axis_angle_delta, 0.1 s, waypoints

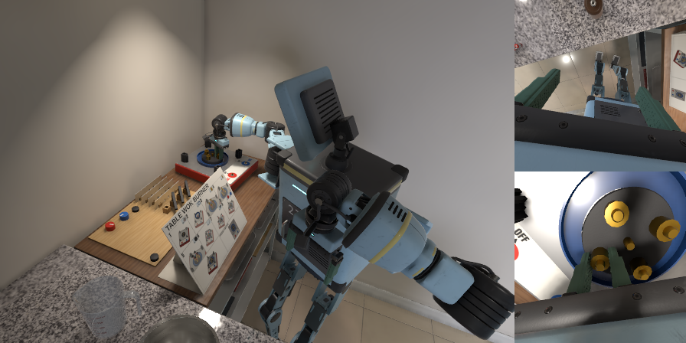R -67 -774 986, 0 0 -100, 12 -99 0, 24. L 326 166 1287, 0 0 -100, 0 -100 0, 110. Base. Camera 762 402 1825, -59 -60 -54, -76 65 10

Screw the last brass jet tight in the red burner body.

right position: 0.0 -0.1 0.0; rotation: -0.01 -0.01 -1.00 28.8; gripper: 1.6
left rotation: 0.03 -0.99 -0.14 0.3
base: 0.0 0.0 0.0
